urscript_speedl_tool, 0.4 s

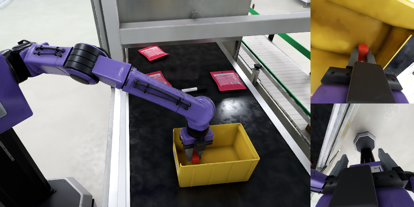R -361 290 292, 0 100 0, -63 0 -77, 94. L 116 636 463, 0 100 0, -98 0 -21, 25. Camera 675, -2 65 76, 100 3 0

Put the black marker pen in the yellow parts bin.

speedl(in_tool([0.000, 0.000, 0.000, 0.00, 0.00, 0.00]), a=5) # right
rq_move(0) # right
speedl(in_tool([0.001, -0.001, 0.011, -0.01, -0.01, 0.00]), a=5) # left
rq_move(141) # left
